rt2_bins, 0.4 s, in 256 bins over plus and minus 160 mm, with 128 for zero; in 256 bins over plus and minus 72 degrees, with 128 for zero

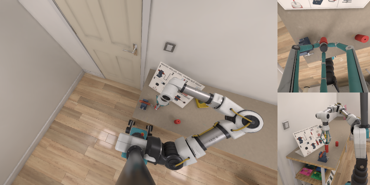R 378 -108 154, 0 0 -100, -80 -60 0, 33, tips 0 -23 200, 20 11 200, -20 11 200. Base. Camera 149 8 944, 35 10 -93, 26 -97 0

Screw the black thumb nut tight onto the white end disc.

0 128 128 128 128 128 208 207 128 128 128 128 128 128 128 128 128 128 128 128
